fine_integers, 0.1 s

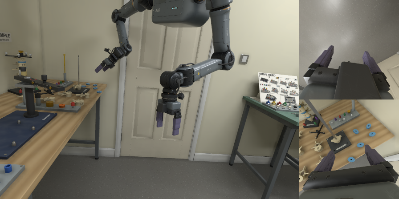R 225 -512 999, 40 -59 -70, -83 -56 0, 94. L 273 300 884, 0 11 -99, -5 -99 -11, 94. Base. Camera 789 771 1213, -62 -73 -29, -78 62 11
22504,-51235,99881,23016,-12146,9664,9400,27266,29950,88388,-30353,784,-4,9400,0,0,0

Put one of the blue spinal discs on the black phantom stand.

22846,-51041,96157,22073,-12889,9598,6300,27296,30070,88414,-30345,781,-6,9400,5,-11,0
